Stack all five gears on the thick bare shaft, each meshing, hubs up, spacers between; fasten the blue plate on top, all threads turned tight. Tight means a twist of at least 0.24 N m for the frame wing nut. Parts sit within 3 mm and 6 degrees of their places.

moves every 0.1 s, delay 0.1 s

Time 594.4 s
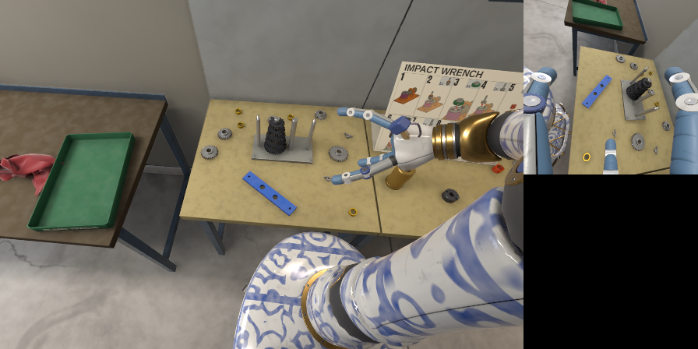C560 R546609328425559531545511589142t500418647i571541647m429541647e544528260

hold
B503503500
B512509500
B524518500
B533525500
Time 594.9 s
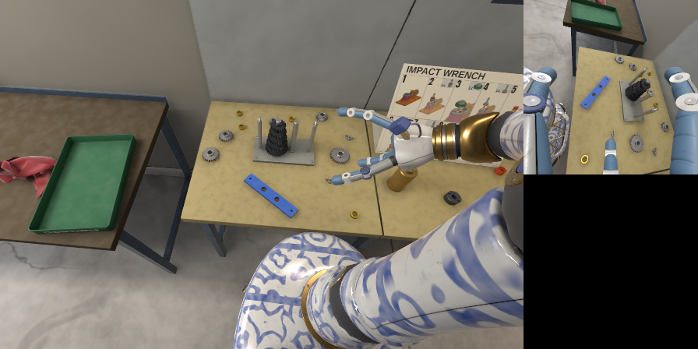C559 R546609328425559531545510589142t500418647i571541647m429541647e544528261

B537528500
B536528500
B530523499
B520516499
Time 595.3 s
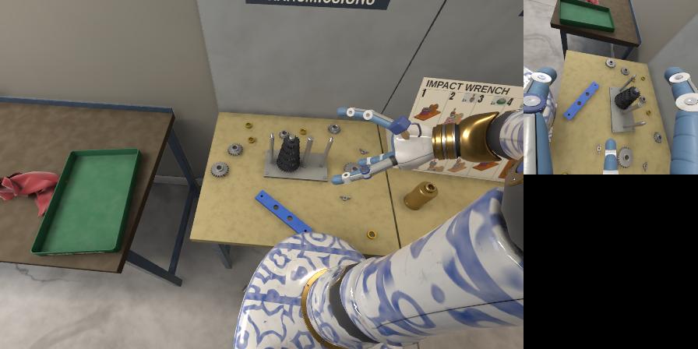C560 R546609328425559530545511589142t500418647i571541647m429541647e545528260

B509507500
hold
hold
hold
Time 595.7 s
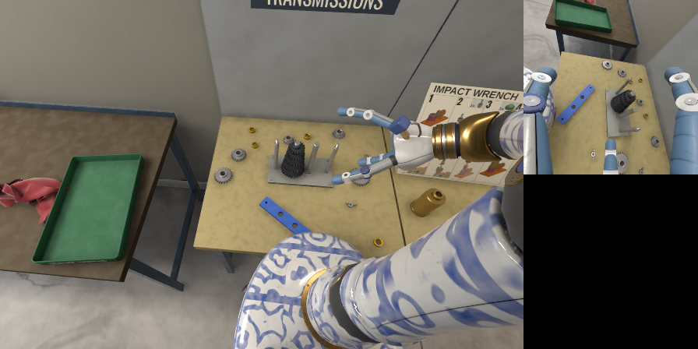C560 R546609328425559531545511589142t500418647i571541647m429541647e544528260

hold
hold
R497501512500500497500t500503500i498499500m502499500
R492502526500500493500t500508500i493496500m507496500
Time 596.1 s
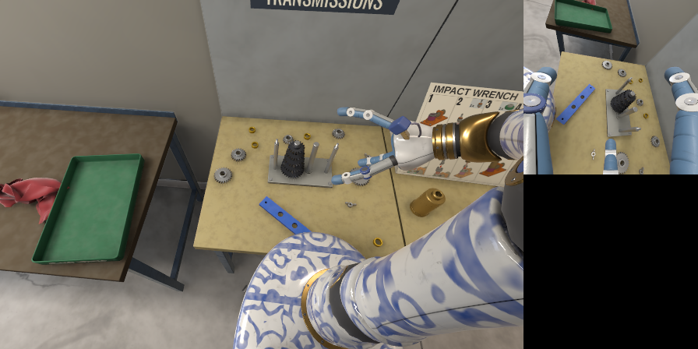C560 R545610330426560531545510589142t500419647i570541647m430541647e544528261

R488507539500499491500t500512500i490494500m510494500
R487514546500499490500t500511500i491495500m509495500
R486521549499500489500t500508500i491495500m509495500
R486527548499500488500t500506500i491495500m509495500
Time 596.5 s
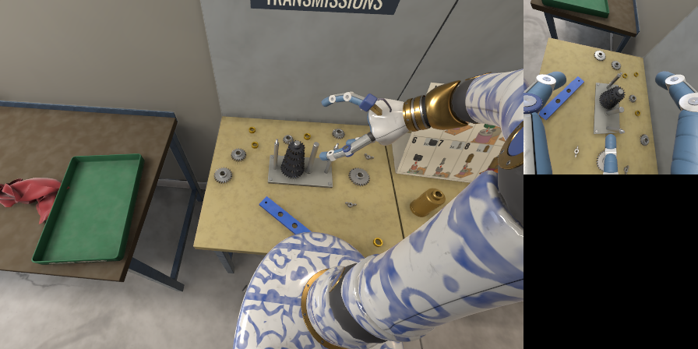C560 R540615348435570528544505590120t500432647i559534647m441534647e548529268

R487532545499499486500t500505500i491495500m509495500
R488536543498499485500t500505500i491495500m509495500
R487537540498498484500t500506500i491495500m509495500
R487538540497498483500t500507500i491494500m509495500
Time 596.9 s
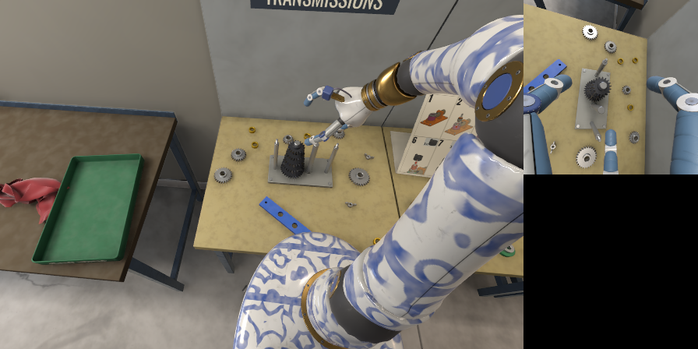C560 R535630366450583524542499591100t500439647i548528647m452528647e552533285

R488539540496498482500t500508500i491494500m510494500
R488539540496497482500t500508500i490494500m510494500
R488539540495497483500t500508500i490494500m510494500
R488540540495497484500t500508500i495498500m504497500
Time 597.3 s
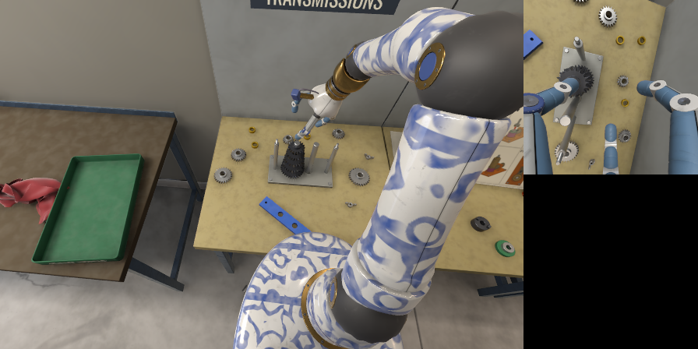C560 R530647383470594515537497593076t500448647i537521647m463522647e548543305

R488543538495497485500t500509500i496498500m504498500
R490545534495498486500t500511500
R493546526495498487500t500508499i487492497m513493497
R495544517496498489500t500502499i499499499m501499499
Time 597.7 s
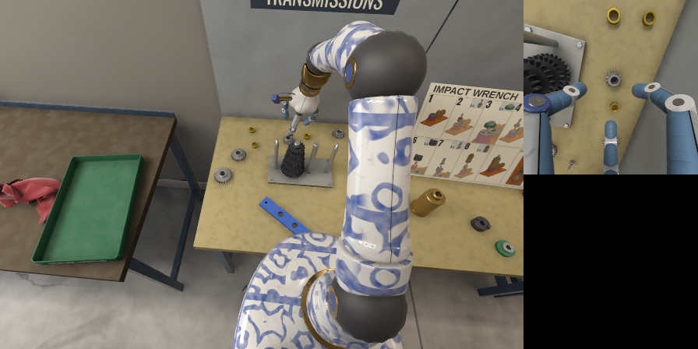C560 R526666396489599506533498594060t500460647i532519647m468519647e537561324

R497536509496498491500t500504499i496498499m504498499
R499525504496498492500t500501500i505503501m495503501
R500513501498499495500
hold
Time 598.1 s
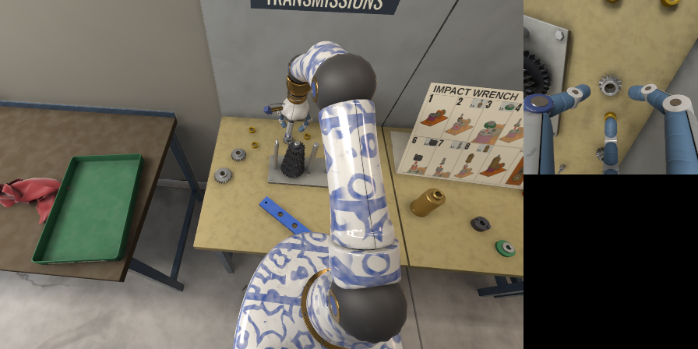C560 R525678398499600500530500595058t500462646i531518646m469518646e531571330

hold
hold
R497506500500507500500
R494513501500513500500
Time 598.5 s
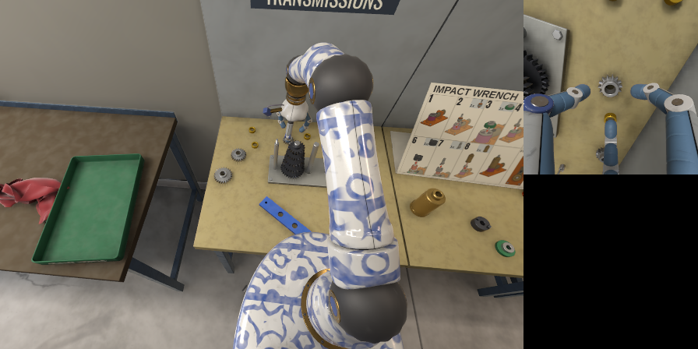C560 R525678399499600500534500594060t500462646i533519647m467519647e530571330

R495517501500510500500
R498517500
R500515499
R500512500
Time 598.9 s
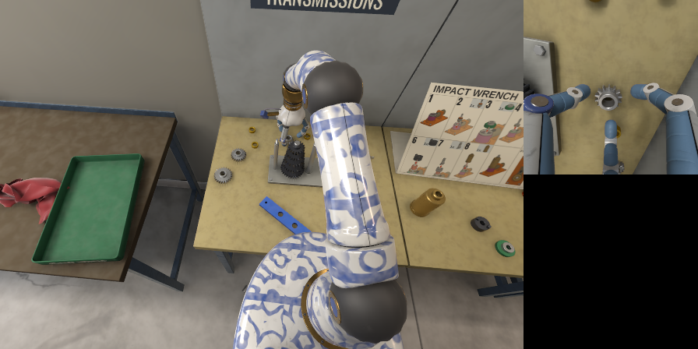C560 R523686399500600500542500591060t500462646i533519647m467519647e529576332

hold
hold
R501500499
hold
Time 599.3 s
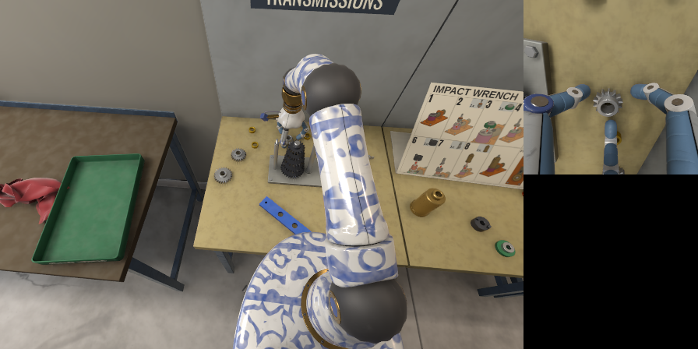C560 R524687399499600500542500591060t500462646i533519647m467519647e529577333

R500500500
R500501500
hold
R500501500
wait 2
Rt500502500i498499500m502499500
Rt500504500i496498500m504497500
Rt500504500
Rt500504500i496498500m504498500
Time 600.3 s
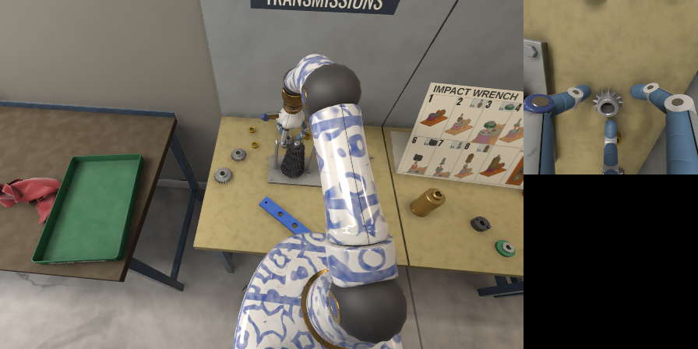C560 R524687399499600500542500591056t500464646i531518646m469518647e529577333

Rt500504500i496498500m504498500
Rt500504500i496498500m504498500
Rt500504500i496498500m504498500
Rt500504500i496498500m504498500
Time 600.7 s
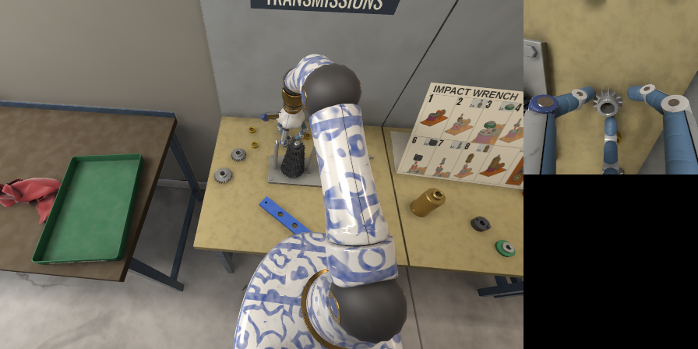C560 R524687399499600500542500591047t500469646i528516646m473516646e529577333

Rt500504500i496498500m504498500
Rt500504500i496498500m504498500
Rt500504500i496498500m504498500
Rt500499500i496498500m501499500
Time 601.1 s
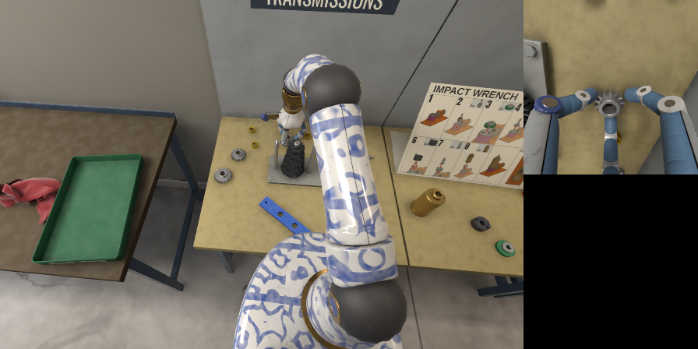C560 R524687399500600500542500591039t500473646i524514646m476514647e529577333

Rt500499500i496498500
Rt500503499i498498499m503498499
Rt500510497i491495496m511494496
Rt500515495i484491492m518490492
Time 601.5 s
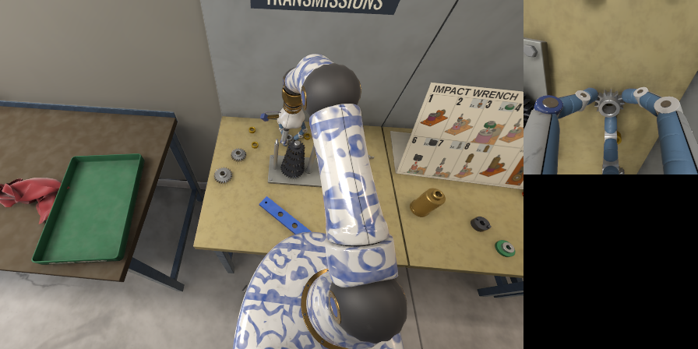C560 R524687399500600500542500591036t500473646i521513646m477514647e529577333

R500500499t500516494i482489491m520488491
R500495500
R500487500t500514494m518489491
R500474499
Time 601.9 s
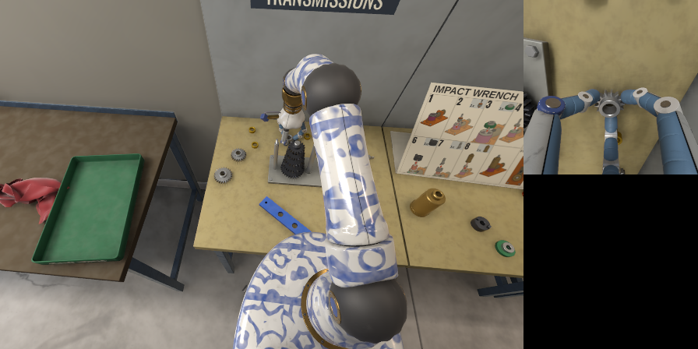C560 R524686399499600500542500591033t500475646i520512646m479513646e529575332

R501463497500499500500
R503454493500498500500
R506450488500498500500
R508449482500498500500
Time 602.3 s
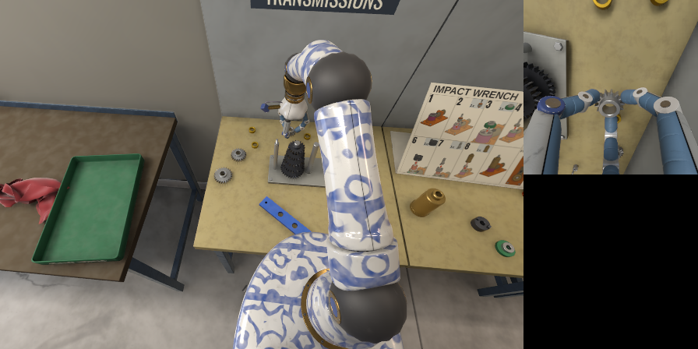C560 R524670397499600501540500591033t500475646i520512646m479513646e530563325

R510451477499497500500
R512454473499497500500
R514457470499497500500
R516463465499497500500
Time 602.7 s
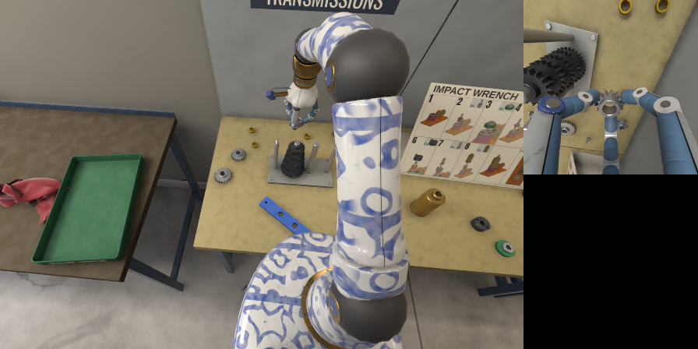C560 R529650386499600501537500593033t500475646i520512646m479513646e534548311

R518472460499497500500
R518484459499497500500
R516496462499497499500
R512504473499498499500
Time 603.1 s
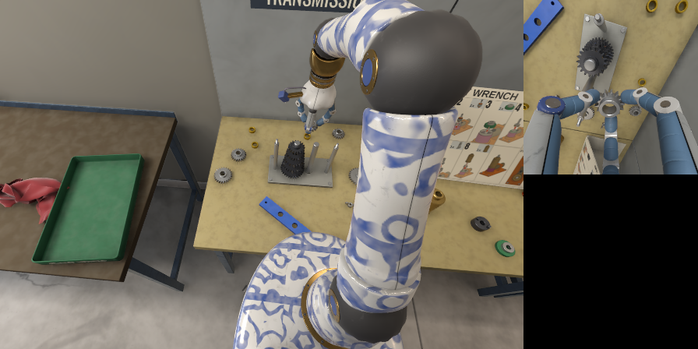C560 R536640370499600501532499595033t500475646i520512646m479513646e538538297

R507507484499498500500
R503505493
hold
R500500500
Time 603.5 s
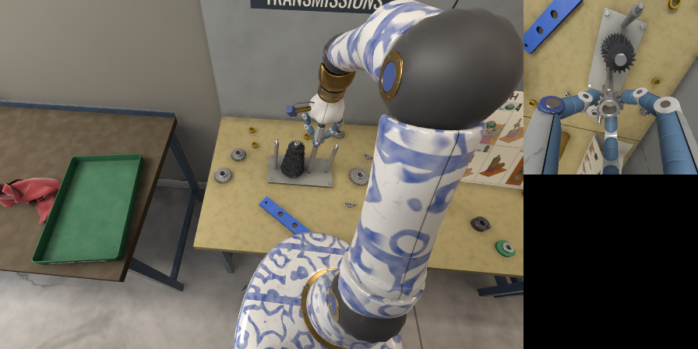C560 R539642364499600500530500595033t500475646i520512646m479513646e538537294

hold
R500501500
R500505500499500500500
R500510499
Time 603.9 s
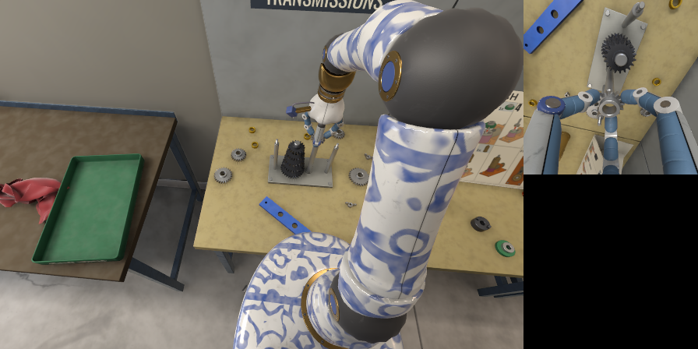C560 R539643364500600500530500595033t500475646i520512646m479513646e538537295

R500510500i483491492
R500507500
R500508500
R500511499
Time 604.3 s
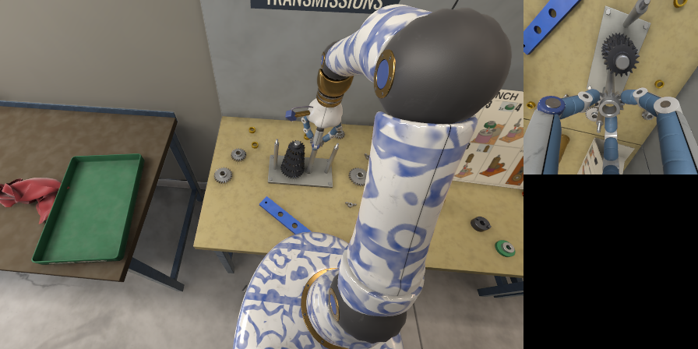C560 R539647364500600499530501595033t500476646i520512646m479513646e538538298

R500515500
R500519500
R500525500
R500531500
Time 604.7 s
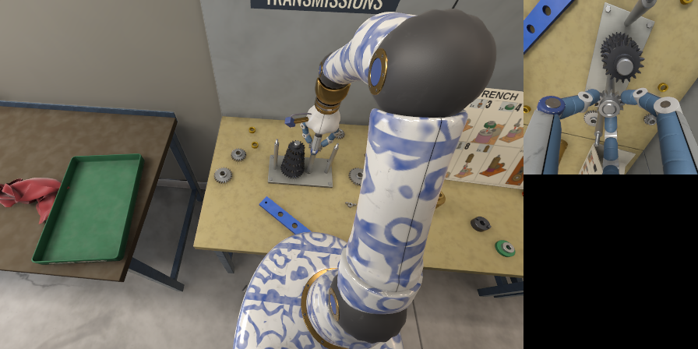C560 R539654364500600499530501595033t500475646i520512646m479513646e538541302

R500531500
R500527500
R500519500
R500511500
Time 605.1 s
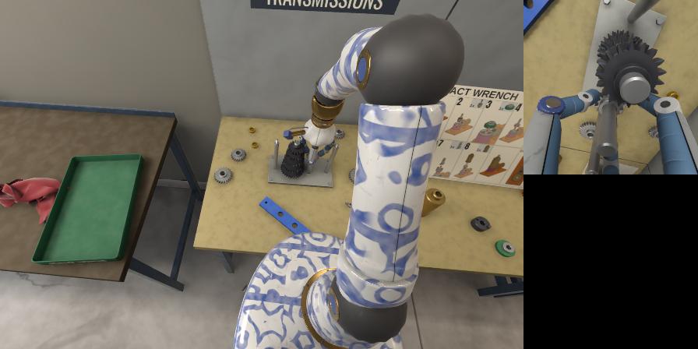C560 R539667364500600499530501595033t500475646i520512646m479513646e538546309

R500504500
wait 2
R500500500t500511495i488492494m514493493
Rt500504498i496497498m505497498
R500500501t500499500i501500500m499500500
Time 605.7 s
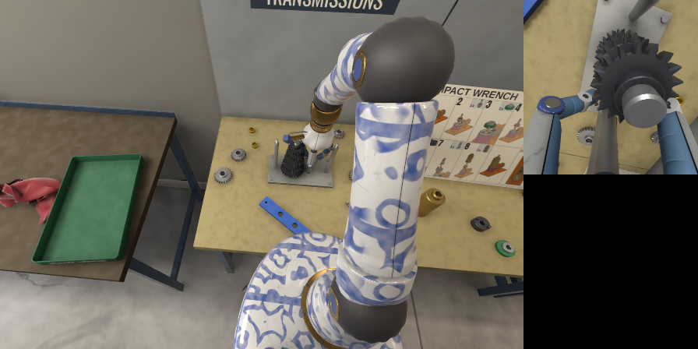C560 R539669364499600499530501595033t500475646i520512646m478513646e538546309

R500499501t500499500i501501500m499500500
R500490501t500499500i502501500m499501500
R500479501t500499500i502501500m499502500
R500467500t500496500i504502500m497503500
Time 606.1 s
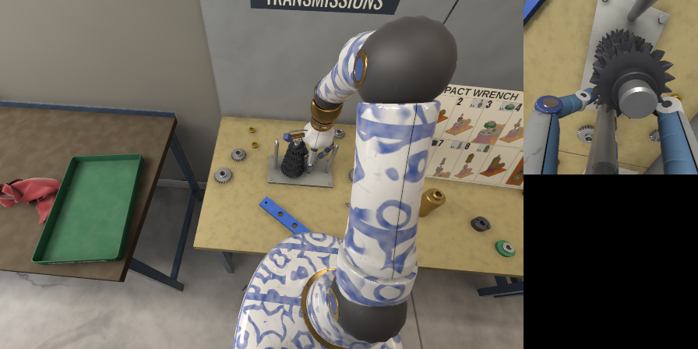C560 R539665365500600499530501595037t500473646i522513646m476514646e538545307

R500460500i505502500
R500457500i504502501m497501500
R500457500i503501501
R500465500m499500500
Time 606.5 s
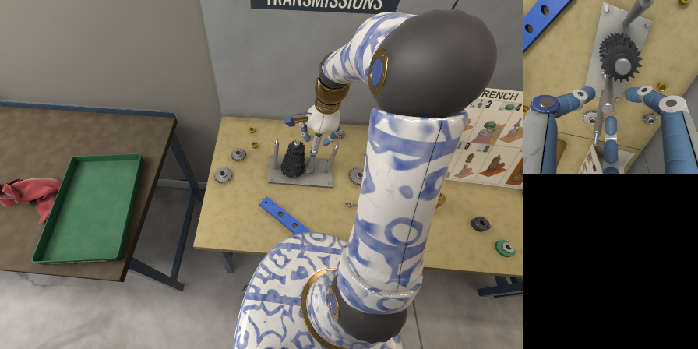C560 R539647364499600500530501595046t500468647i526516646m473515647e538538297

R500474500
R500486500
hold
hold
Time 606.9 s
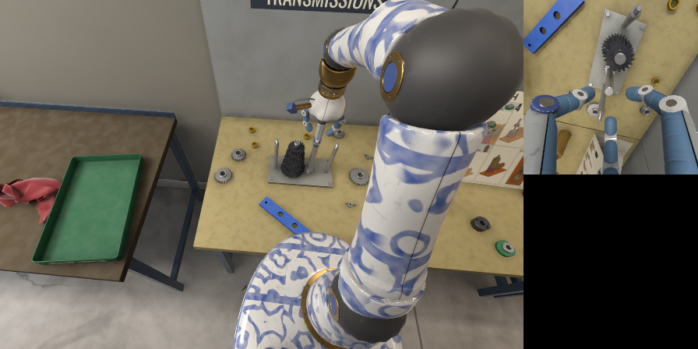C560 R539640364499600499530501595047t500468647i527516647m473516647e538537294

hold
B498502500
B494509500
B488519500
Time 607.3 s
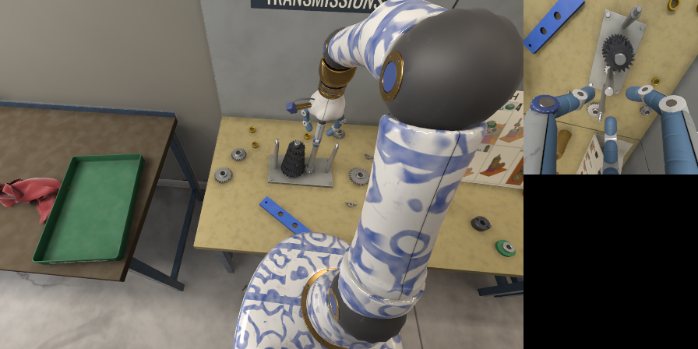C560 R538640364499600499530501595047t500468647i527516647m473516647e538537294

B484525500
B484526500
B486522500
B491514499
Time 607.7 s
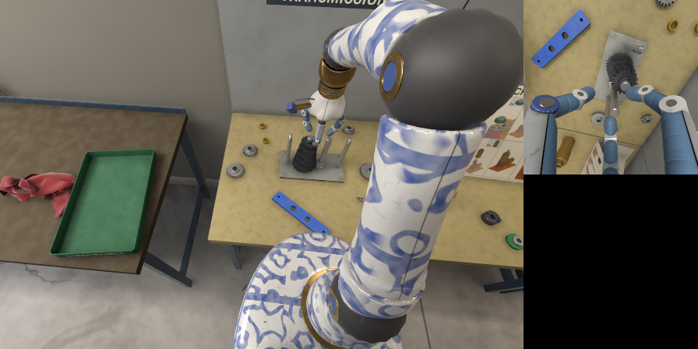C560 R539640364500600499530501595047t500468647i527516647m473516647e539537294

hold
hold
hold
hold
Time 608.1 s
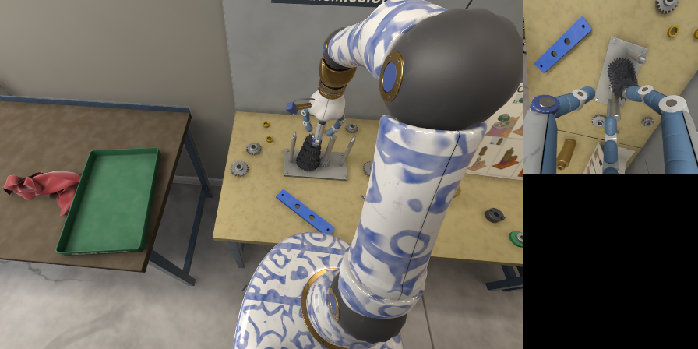C560 R539640364500600499530501595047t500468647i527515647m473516647e538537294

hold
hold
R508505491511500500500t500501500i499499500m501500500
R517511482521500500500t500505499i494496498m506497498
R527515471525500498500t500502500i498499500m502499500
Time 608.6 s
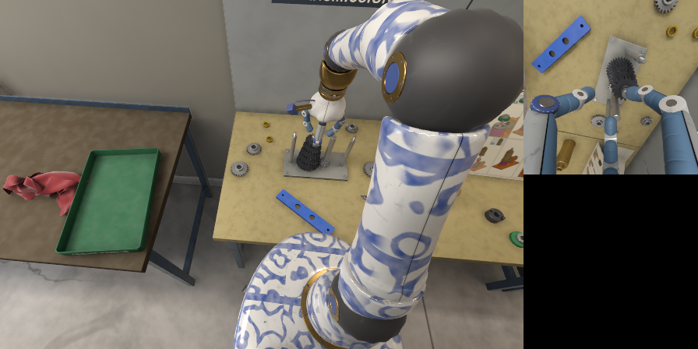C560 R541642362500600509530491595046t500469647i527515647m473516647e540533286

R533520466523500496500t500504499i495497499m505497499
R535522464517500495500t500509497i489494496m510494496
R536522464510501495500t500502500i498499500m502499500
R536522466500502495500t500498501i503502501m497502501
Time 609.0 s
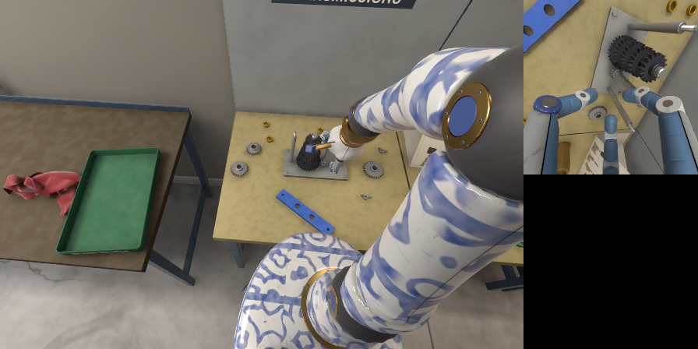C560 R555650349505592538529462588029t500476645i519510644m481511644e544530273

R537521466492501497500
R538522468484501500500
R539522468478501503500
R539522468476500506500
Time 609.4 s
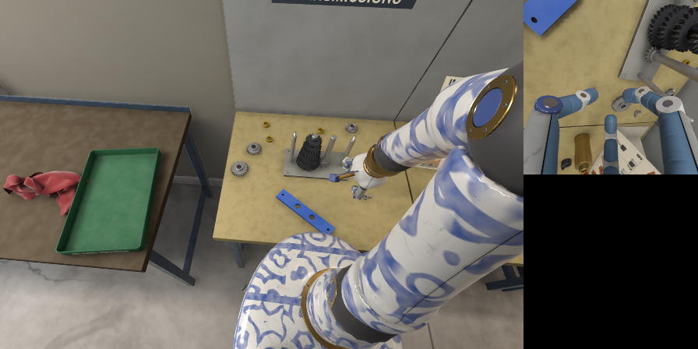C560 R571659335507597524530474592039t500472646i523513646m476514646e549532280

R539521468479500508500
R538522467487500505500
R537522467
R533523468
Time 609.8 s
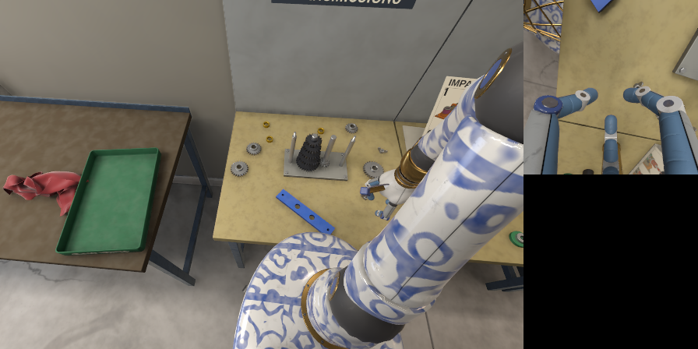C560 R587669320499600501531499595039t500472646i524514646m476514646e561537288

R529524473499500500500
R520522482
R511517490
R504509496
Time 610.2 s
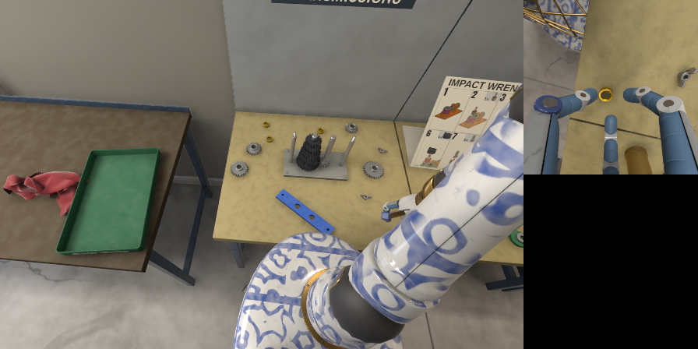C560 R598679310498600500531500595039t500472646i524514646m476514646e572542291

R501503499
hold
hold
R502509500500500499500t500505500i496498500m503498500
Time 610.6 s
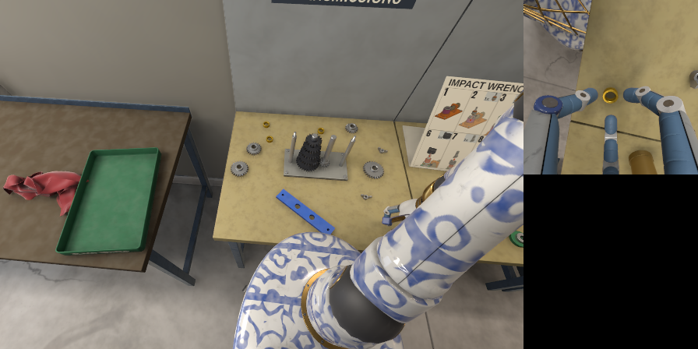C560 R599680310499600500531500595039t500472646i524514646m476514646e573542292

R503517500
R503517501
R501512501t500505500i496498500m503498500
R500506500i496498500m503498500
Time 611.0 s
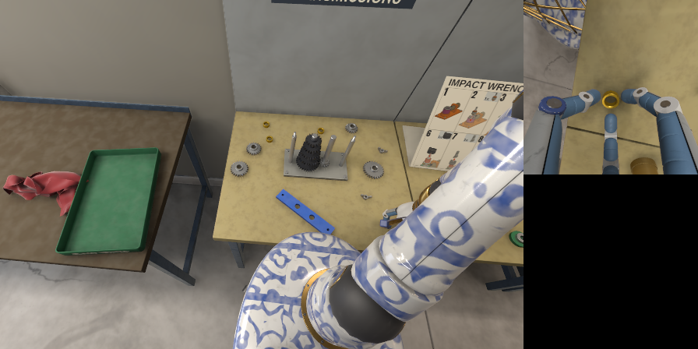C560 R600686310500600500531500595031t500477646i520512646m479513646e578547295

Rt500505500
Rt500505500i496498500m503498500
Rt500505500i496498500m503498500
Rt500502500i496497500m503498500
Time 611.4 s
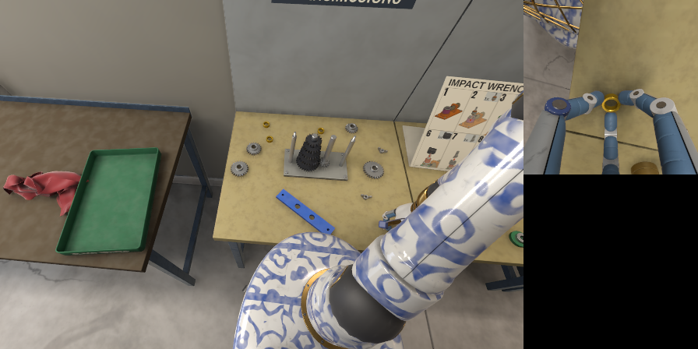C560 R600687310500600500531500595023t500483647i517510647m481511646e578547295

R499499500t500502499i498498499m502499499
R498491501t500505497i494496496m506497497
R497480504t500509496i490494494m510494495
R491470512t500509496i489494494m510494495
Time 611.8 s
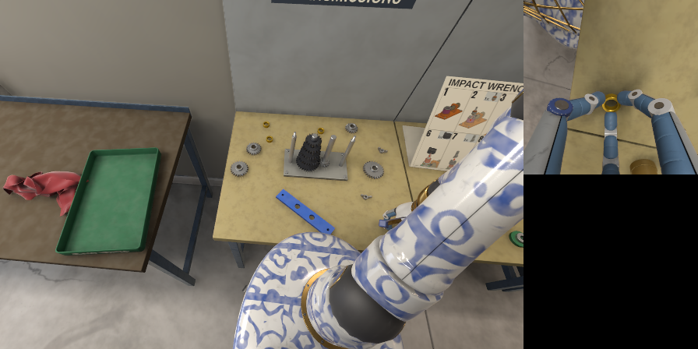C560 R599683311500600500531500595020t500484646i515509646m483510646e575544294

R485465521i490494495
R479465529
R476467533
R473469534500500500500
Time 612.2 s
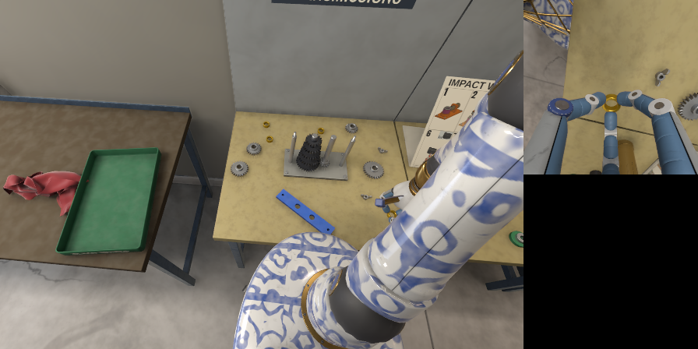C560 R590668322500600500531500595020t500484646i515509646m483510646e560537290

R473470535
R473471535
R474471536
R474471536
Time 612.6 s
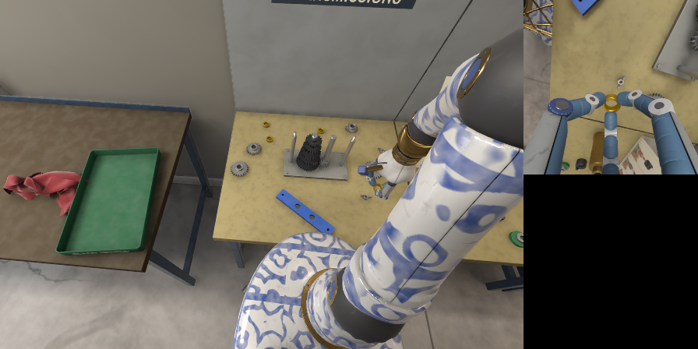C560 R579655337500600500531500595020t500484646i515509646m483510646e551534287

R473472536
R473473537500501500500
R472476537
R471481539
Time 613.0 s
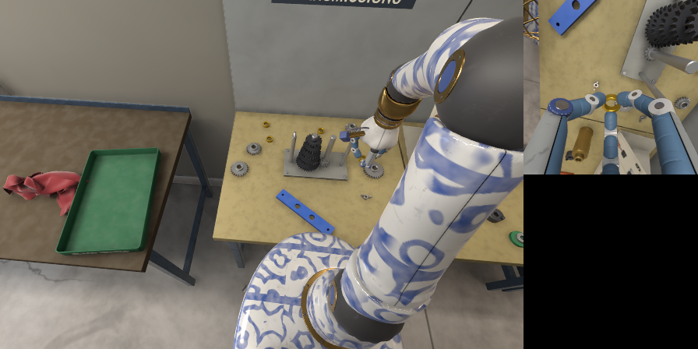C560 R567644352500600500531500595020t500484646i515509646m483510646e546535289

R470486540
R472495537
R476504532
R485510521
